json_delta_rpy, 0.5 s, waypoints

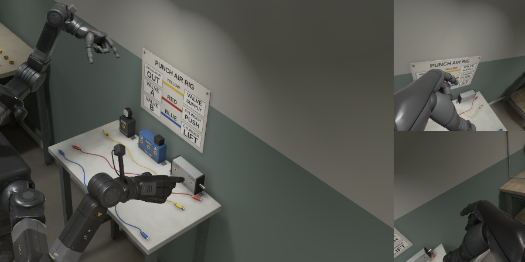R 341 -499 474, 70 49 -53, 62 -78 10, 62, tips 15 -6 124, 16 98 125, 6 44 75, -10 40 66, -22 39 60. L 516 90 539, -8 -72 -69, -99 12 -1, 63, tips 15 6 124, 15 -99 125, 6 -44 75, -10 -40 66, -21 -39 60. Base. Camera -330 -1275 1400, 57 57 -59, 75 -65 10

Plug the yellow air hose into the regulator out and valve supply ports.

{"right": {"position": {"x": 31.6, "y": 42.0, "z": -59.2}, "rotation": {"roll": -18.3, "pitch": 3.6, "yaw": 11.9}, "grip": 0.31, "thumb": {"thumb_x": 0.2, "thumb_y": 21.6, "thumb_z": -17.4}, "index": {"index_x": 1.1, "index_y": -26.0, "index_z": -17.6}, "middle": {"middle_x": -0.1, "middle_y": -0.8, "middle_z": 0.4}, "ring": {"ring_x": 0.0, "ring_y": 0.1, "ring_z": -0.3}, "little": {"little_x": 0.2, "little_y": 0.0, "little_z": -0.1}}, "left": {"position": {"x": 1.2, "y": 27.4, "z": -69.9}, "rotation": {"roll": 14.3, "pitch": -5.9, "yaw": -6.1}, "grip": 0.32, "thumb": {"thumb_x": 1.2, "thumb_y": -21.6, "thumb_z": -17.3}, "index": {"index_x": 1.1, "index_y": 24.7, "index_z": -17.4}, "middle": {"middle_x": -0.1, "middle_y": 0.9, "middle_z": 0.5}, "ring": {"ring_x": -0.1, "ring_y": 0.0, "ring_z": 0.3}, "little": {"little_x": 0.2, "little_y": 0.0, "little_z": 0.0}}, "base": {"forward": -0.1, "left": 0.0, "turn_left": 0.0}}
